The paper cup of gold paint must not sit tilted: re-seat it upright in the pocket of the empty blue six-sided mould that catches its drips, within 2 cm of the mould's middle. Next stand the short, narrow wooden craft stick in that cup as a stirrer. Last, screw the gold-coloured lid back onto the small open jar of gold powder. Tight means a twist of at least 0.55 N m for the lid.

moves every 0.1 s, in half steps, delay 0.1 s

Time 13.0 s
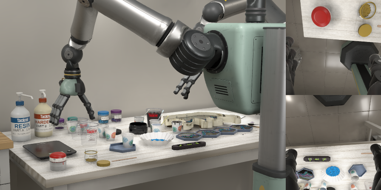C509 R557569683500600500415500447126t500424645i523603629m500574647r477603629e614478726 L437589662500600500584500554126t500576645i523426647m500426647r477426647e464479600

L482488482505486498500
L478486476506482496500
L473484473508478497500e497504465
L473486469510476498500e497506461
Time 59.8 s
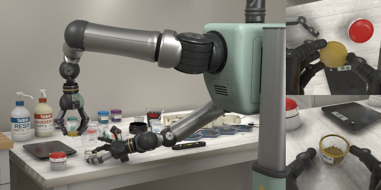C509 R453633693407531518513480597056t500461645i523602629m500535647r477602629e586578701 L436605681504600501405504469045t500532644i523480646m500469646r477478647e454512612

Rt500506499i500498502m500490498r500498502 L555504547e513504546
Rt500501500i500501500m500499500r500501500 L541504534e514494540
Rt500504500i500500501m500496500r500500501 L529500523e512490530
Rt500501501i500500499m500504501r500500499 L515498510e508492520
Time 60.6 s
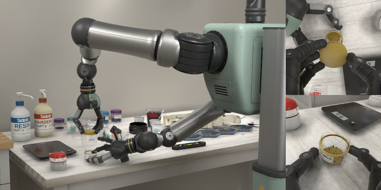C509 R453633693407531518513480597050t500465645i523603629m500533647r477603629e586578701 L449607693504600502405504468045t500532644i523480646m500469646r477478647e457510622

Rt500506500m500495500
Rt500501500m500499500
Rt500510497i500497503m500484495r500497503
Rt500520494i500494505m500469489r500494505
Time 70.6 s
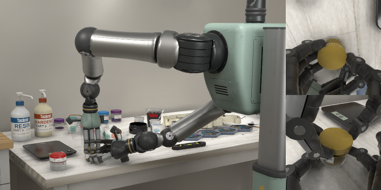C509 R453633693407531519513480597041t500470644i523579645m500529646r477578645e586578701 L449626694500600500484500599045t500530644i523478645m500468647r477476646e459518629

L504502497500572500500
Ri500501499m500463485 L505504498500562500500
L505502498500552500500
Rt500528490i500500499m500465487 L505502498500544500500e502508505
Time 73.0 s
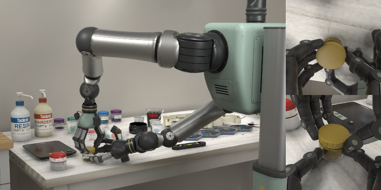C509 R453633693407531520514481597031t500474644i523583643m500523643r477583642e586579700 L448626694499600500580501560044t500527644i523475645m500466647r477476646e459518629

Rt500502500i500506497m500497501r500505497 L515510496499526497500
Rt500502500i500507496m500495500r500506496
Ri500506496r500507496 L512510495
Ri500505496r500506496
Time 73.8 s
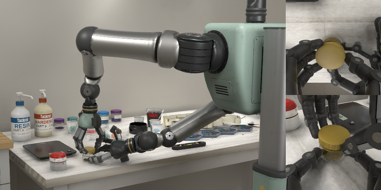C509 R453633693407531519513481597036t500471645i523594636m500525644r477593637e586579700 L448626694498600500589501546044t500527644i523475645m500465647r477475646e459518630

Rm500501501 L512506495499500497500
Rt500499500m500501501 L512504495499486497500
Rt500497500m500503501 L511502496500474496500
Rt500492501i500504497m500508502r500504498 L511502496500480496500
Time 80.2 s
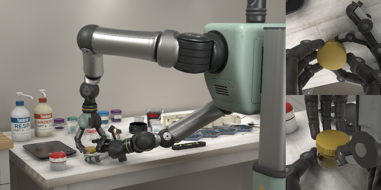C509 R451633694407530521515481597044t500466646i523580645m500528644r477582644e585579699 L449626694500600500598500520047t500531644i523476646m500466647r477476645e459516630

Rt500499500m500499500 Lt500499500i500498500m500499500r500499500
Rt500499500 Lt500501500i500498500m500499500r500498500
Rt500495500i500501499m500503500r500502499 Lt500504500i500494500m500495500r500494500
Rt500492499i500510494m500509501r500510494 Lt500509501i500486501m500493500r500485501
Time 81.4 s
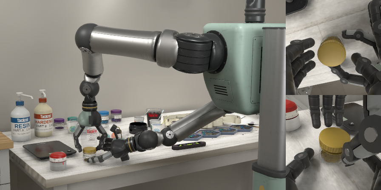C509 R455631693407531519513480597073t500454645i523600632m500545646r477598633e590579704 L449622694500600500598500519065t500542645i523459647m500459646r477459647e459512628

R544464492501498498500m500502500r500506494e532486544 L483420476500492500500
R539452492500496496500e529476550 L467426459498486499500
R537434493499492493500r500504496e534466554 L454434449498482499500
R534422494497490492500r500504496e534458554 L450444442500480500500
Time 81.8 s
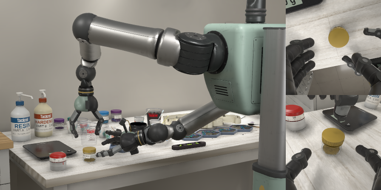C509 R463624692407533518511480597078t500451645i523599632m500547646r477599633e596576712 L444607689499600501597500525066t500542645i523459647m500459646r477459647e457506621

R533418496497490492500e529458550 L452450443500480500500
R529426494497492492500r500504496e525464539 L458456449498482499500
R522444495499494493500e516472526 L469466463498488499500
R514462498500494496500e508480515 L479476474499492502500
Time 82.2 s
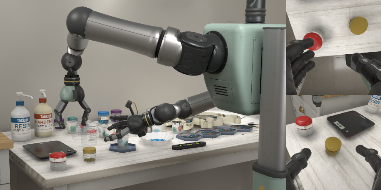C509 R470606690408539510503481598079t500451645i523599632m500547646r477598633e603566724 L432595676500600500592500540066t500542645i523459647m500459646r477459647e455501608

R509482500 L491488487
Rr500504496
hold
hold
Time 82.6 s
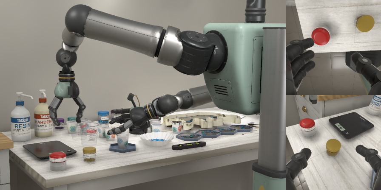C509 R472603690409540509501481598079t500451645i523599632m500547646r477598633e604565725 L430593674500600500591500542066t500542645i523459647m500459646r477459647e455501606

Rr500506494 L503498499
hold
R502500496
Rr500504496
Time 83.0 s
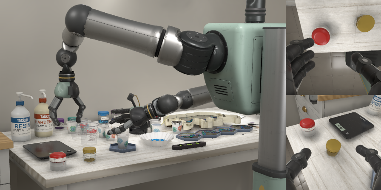C509 R472603690409540508501481598079t500451645i523599632m500547646r477599632e604565725 L430593674499600500591500542066t500542645i523459647m500459646r477459647e455501607

R503498499
hold
hold
hold
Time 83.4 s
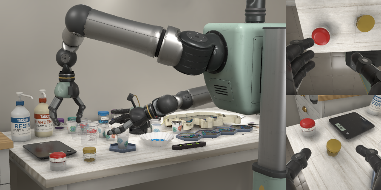C509 R472603690409540508501481598079t500451645i523599632m500547646r477599633e604565725 L430593674499600500591500542066t500542645i523459647m500459646r477459647e455501607

Rr500504496
hold
hold
hold
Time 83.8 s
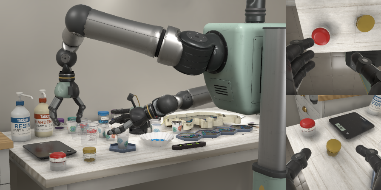C509 R472603690409540508501481598079t500451645i523599632m500547646r477598633e604565725 L430593674499600500591500542066t500542645i523459647m500459646r477459647e455501607

Rr500504496
hold
hold
hold
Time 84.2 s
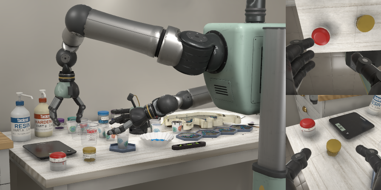C509 R472603690409540508501481598079t500451645i523599632m500547646r477598633e604565725 L430593674499600500591500542066t500542645i523459647m500459646r477459647e455501607

Rr500504496
hold
hold
hold
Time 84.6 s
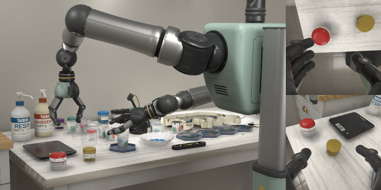C509 R472603690409540508501481598079t500451645i523599632m500547646r477598633e604565725 L430593674499600500591500542066t500542645i523459647m500459646r477459647e455501607

Rr500504496
hold
hold
hold
Rr500504496
hold
hold
hold
Rr500504497
hold
hold
Rr500504496
hold
Rr500504497
Rr500502498
Rr500503497
done
